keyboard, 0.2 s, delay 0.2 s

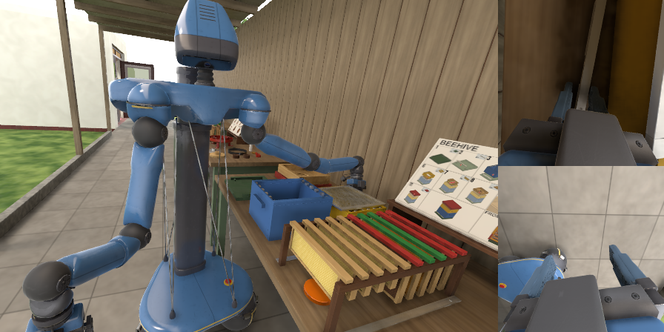R -382 624 388, 0 100 0, -86 0 -52, 94. L 642 506 1171, -2 90 -43, -96 -14 -26, 30. Base. Camera 1227, 3 29 96, 100 -9 0

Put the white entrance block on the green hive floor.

L> a2 f1 w5
